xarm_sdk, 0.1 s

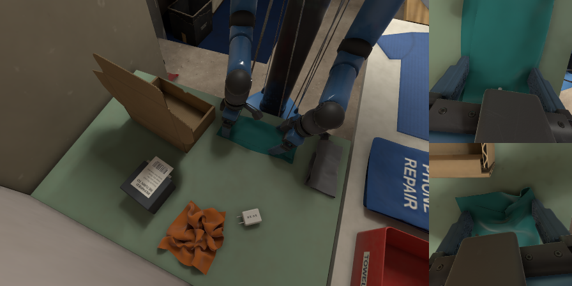R 466 -81 15, 0 -5 -100, -100 -4 0, 94. L 459 99 19, 2 -43 -90, -100 -4 0, 94. Base. Camera 889 78 702, -41 -23 -88, -45 89 -2
right.set_servo_cartesian([465.6, -80.6, 15.0, 180.0, -3.0, -87.9])
right.set_gripper_position(846)
left.set_servo_cartesian([459.3, 98.5, 18.8, -179.8, -25.4, -87.8])
left.set_gripper_position(850)
base.move(0.0, 0.0, 0.0)

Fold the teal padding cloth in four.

right.set_servo_cartesian([475.8, -76.1, 12.7, 179.6, -3.7, -82.9])
right.set_gripper_position(847)
left.set_servo_cartesian([452.8, 101.8, 14.6, -180.4, -25.3, -82.5])
